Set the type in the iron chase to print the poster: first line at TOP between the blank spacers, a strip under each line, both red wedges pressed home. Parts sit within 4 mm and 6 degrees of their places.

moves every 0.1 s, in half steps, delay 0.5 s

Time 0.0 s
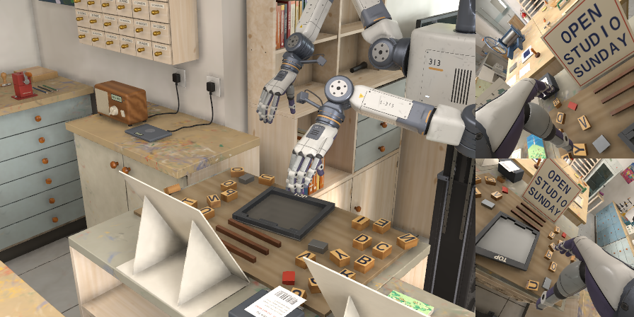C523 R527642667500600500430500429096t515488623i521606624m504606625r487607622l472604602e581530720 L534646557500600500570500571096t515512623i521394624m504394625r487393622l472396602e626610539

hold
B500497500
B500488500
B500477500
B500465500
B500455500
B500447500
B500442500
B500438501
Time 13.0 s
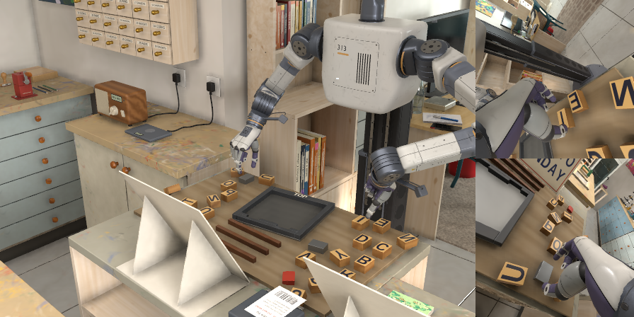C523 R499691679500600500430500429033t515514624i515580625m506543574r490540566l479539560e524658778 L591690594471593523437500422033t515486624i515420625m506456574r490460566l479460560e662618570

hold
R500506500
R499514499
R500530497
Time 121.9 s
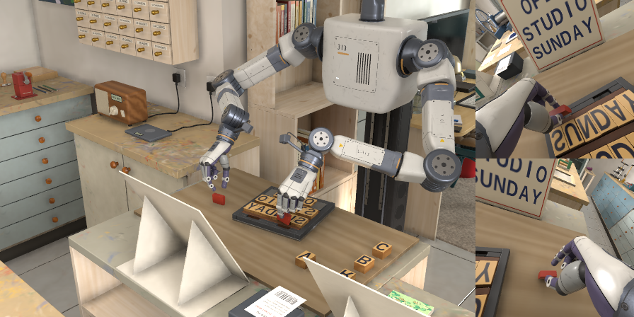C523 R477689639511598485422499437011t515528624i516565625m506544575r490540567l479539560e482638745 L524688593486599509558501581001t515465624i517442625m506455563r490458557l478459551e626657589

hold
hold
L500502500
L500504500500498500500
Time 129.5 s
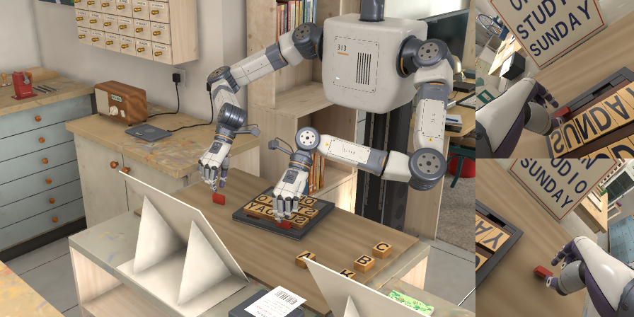C523 R477689639500600500443500418011t515528624i516565625m506544575r490540567l479539560e481636742 L523693593500600500557500582009t515470624i515436626m506456574r490460566l479461560e618657591

Lt500496499i501504499
Lt501489497i502510496m500500498r500499498l500499498
Lt502483494i503516493m500500497r500500497l501500497
Lt502482494i503517493m500500497r500500497l501500497
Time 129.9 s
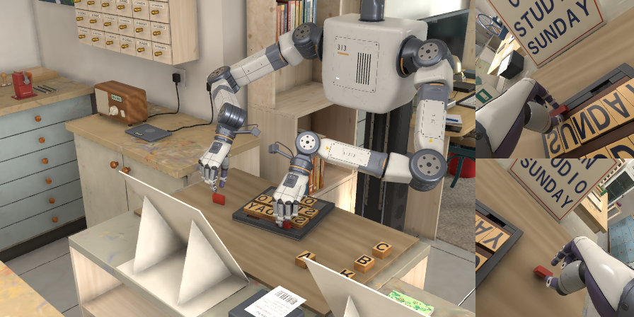C523 R477689639500600500443500418011t515528624i516565625m506544575r490540567l479539560e481636742 L524694593500600500557500582004t515467625i516440626m506456574r490460566l479461560e618657591

Lm500500497r500500497l501500497
L500498500i502517493m500500497r500500497
L500496500m500500497r500500497l500500498
Lm500500497r500500497l500500498
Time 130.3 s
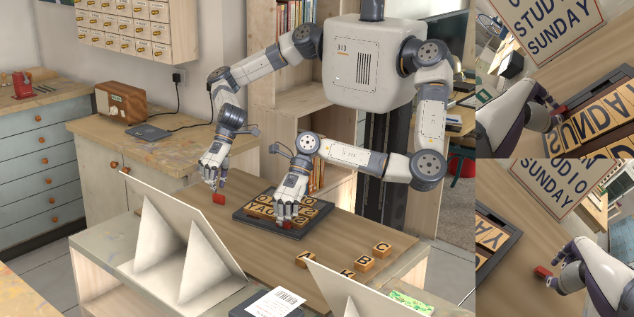C523 R477689639500600500443500418011t515528624i516565625m506544575r490540567l479539560e481636742 L524695593500600500557500582001t515465624i516442626m506456572r490460565l479461558e618657591

hold
Lm500500497r500499497l500499498
hold
Lm500500497l500499498
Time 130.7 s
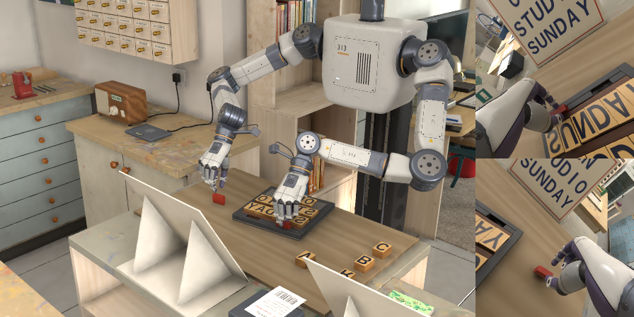C523 R477689639500600500443500418011t515528624i516565625m506544575r490540567l479539560e481636742 L524695593500600500557500582001t515465624i516442625m506456569r490460561l479461555e618657591

R500504500 L500498500t501491497i502509497m500500499l500500499
R501508499499502501500 Lt500499500i500500501m500500502r500501501l500501501
R503518500 L500500500t500502500i500498500m500500502
R503530500e504508496 L499500499t500504500i499496500
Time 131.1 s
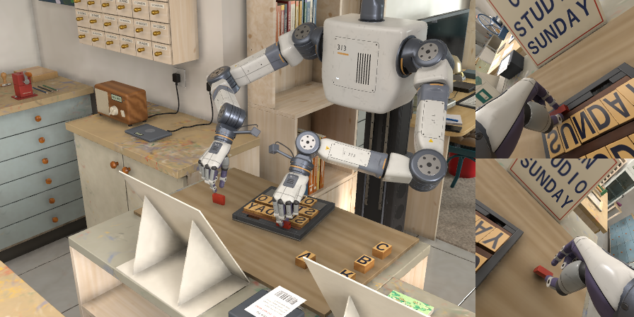C523 R476689639500600500443500418011t515528624i516565625m506544575r490540567l479539560e481636742 L524695593500600500557500582001t515465624i516442625m507456565r491459558l479460552e618657591

R501534499500502500500e504508496 L499498499t500504500i499496499
R500524497 L499490499
R501512499t500505500i500498500 L504484499t500509500i500490500m500500502r500500502l501500502
R500504500 L510480496t500520500i500479500m500501505r500500503l501501502
Rt500505500i500498501 L527478488500502500500t500519500i500481500r500501503l500500505
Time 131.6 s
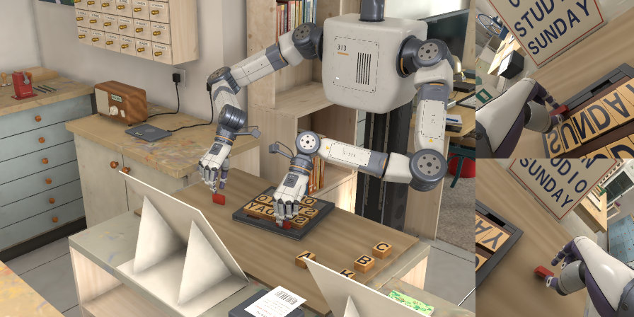C523 R477692639500600500443500418011t515528624i516565625m506544575r490540567l479539560e481637742 L524694593500600500557500582004t515467625i516440626m507456566r491460558l478460553e618657591

Rt500504500i500497500 L550476477500506500500m500500505r500500502e551484472
R500500500t500504500i500496500 L571476467500508500500r500500502e575478466
Rt500504500i500495500 L583474462500508500500m499500503r500500502l500500502e588472464
Rt500502499i500498499 L587474460501508499500r500500502
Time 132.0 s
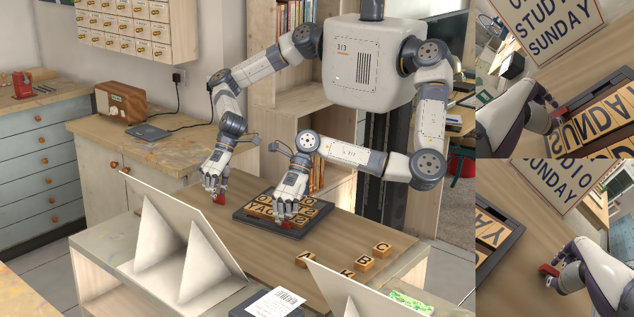C523 R477696639500600500442500419008t515530624i516564625m506544575r490540567l479539560e482638742 L524692592500600500557500582015t515474625i515432626m507456567r491460560l479461554e618656590

R500496500t501508497i501492497m500500498r500500498l500500498 L587474460501510499500m500500501
R503480497t501514495i502487495m500500497r500500497l500500497 L585474462500510500500r499500502
R509454489t502516494i503485494m500500497r500500497 L584472460500510500500r499499501
R526442466497498497500m500500497r500500497l501500497 L587472460500508500500r500499501
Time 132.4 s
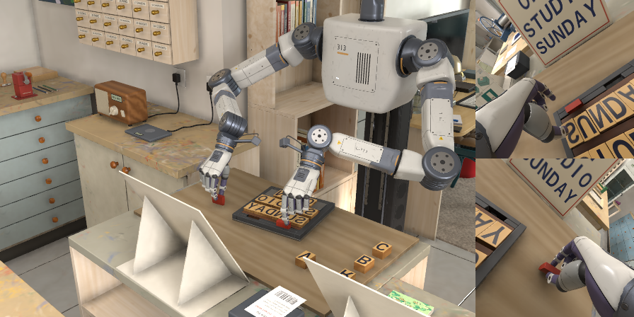C523 R477696639500600499442500419003t515535624i516561625m506544575r490540567l479539560e482638742 L534687587500600500560501580039t515491625i515416625m507456573r491461563l478461558e632653584

R553452434494498491500m500500497r500500497 L585474459500508500500r500499501
R576468406492496486500m500500497r500500497l501501498e505524414 L578476463501508499500e592426494
R589486388490496484500m500500497r500500497l500500498e517532397 L564480468501506499500
R585500389490496487500e524532399 L546486478500504500500
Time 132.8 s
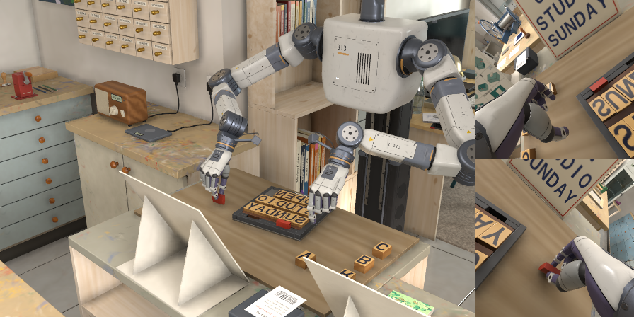C523 R477694638500600499442500419001t515536624i516560625m506544572r490540564l479539558e481637741 L552682579500600500565500576040t515491625i515416625m506456574r490461565l478461559e652644580

R572512411492498489500m500500497r500501497l500500498 L523494489
R548514440494498491500 L507498496500502500500
R524516471m500500497l500501498
R507512490 L499500501
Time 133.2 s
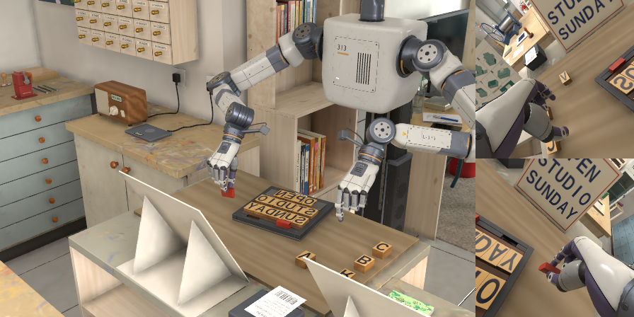C523 R489685624507600495443500418000t515537623i517560625m506544569r490540561l479540555e482641726 L568677572500600500569500572040t515491625i515416625m506456574r490460566l478461560e670631579

Rm500501498r499501499l500501499
hold
hold
R499500501497502500500m500500499r500501499l500501499
